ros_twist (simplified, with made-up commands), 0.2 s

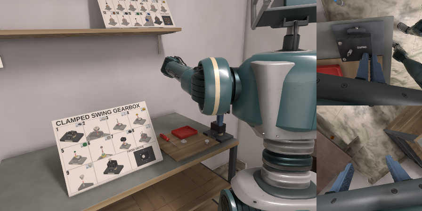R 391 -230 178, -1 0 -100, -2 100 0, 70. L 440 75 97, 1 0 -100, -96 -28 -1, 6. Base. Camera -549 346 530, 95 6 -30, 5 -100 -6

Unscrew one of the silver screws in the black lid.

right_twist: {linear: {x: 0.000, y: 0.000, z: 0.000}, angular: {x: 0.00, y: 0.00, z: 0.00}}
right_gripper: {position: 0.070}
left_twist: {linear: {x: -0.002, y: 0.001, z: 0.000}, angular: {x: 0.00, y: 0.01, z: 2.11}}
left_gripper: {position: 0.006}
cmd_vel: {linear: {x: 0.000, y: 0.000}, angular: {z: 0.00}}
